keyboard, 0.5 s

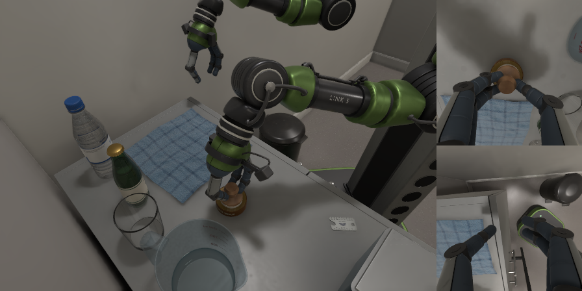R -58 430 707, 0 100 0, 70 0 71, 43, tips 0 -31 145, 12 29 147, -12 29 147. L 3 462 311, 0 100 0, -70 0 -71, 15, tips 0 15 145, 12 -18 146, -12 -16 146. Camera 517, -3 72 69, 100 4 0

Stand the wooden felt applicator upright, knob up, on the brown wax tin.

R> x31 thumb 0 13 -4 index 0 -10 -3 middle 0 -10 -3 L> z22 thumb 0 16 1 index 0 -14 0 middle 0 -13 0
